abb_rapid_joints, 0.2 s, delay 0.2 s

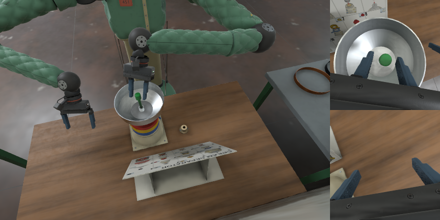R joints 86 69 -105 129 -137 69 83, 678 -348 183, 53 -9 -84, -18 -98 0, 110. L joints 78 31 -78 125 -127 86 64, 675 -53 332, 50 -24 -83, -44 -90 -1, 47. Torso joints 705. Camera 1131 -1 895, -54 6 -84, 18 98 -4
T_ROB_R: MoveAbsJ [86.3,68.9,-105.3,128.9,-137.2,68.6,82.5], vmax, fine, tool0;
T_ROB_R: g_MoveTo 109.8;
T_ROB_L: MoveAbsJ [78.3,31.2,-78.3,125.1,-126.5,86.1,64.5], vmax, fine, tool0;
T_ROB_L: g_MoveTo 47.5;
Set_torso [704.6];

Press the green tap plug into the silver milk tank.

T_ROB_R: g_MoveTo 110.0;
T_ROB_L: MoveAbsJ [80.3,32.4,-75.9,128.2,-123.1,89.0,65.7], vmax, fine, tool0;
